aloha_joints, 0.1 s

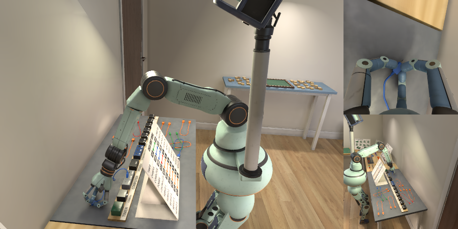R joints -15 60 93 114 15 -78, 584 231 5, 38 37 -85, 90 -37 24, 11, tips 0 -16 132, 7 4 128, -12 11 131. Torso joints 313. Base. Camera 191 1072 843, 6 -91 -41, -100 -8 4
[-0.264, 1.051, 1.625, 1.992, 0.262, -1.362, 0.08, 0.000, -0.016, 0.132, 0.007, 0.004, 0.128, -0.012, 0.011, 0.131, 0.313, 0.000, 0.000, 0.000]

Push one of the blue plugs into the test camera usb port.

[-0.265, 1.006, 1.651, 1.923, 0.254, -1.286, 0.00, 0.000, -0.011, 0.129, 0.008, 0.005, 0.128, -0.008, 0.003, 0.127, 0.313, 0.000, 0.000, 0.000]
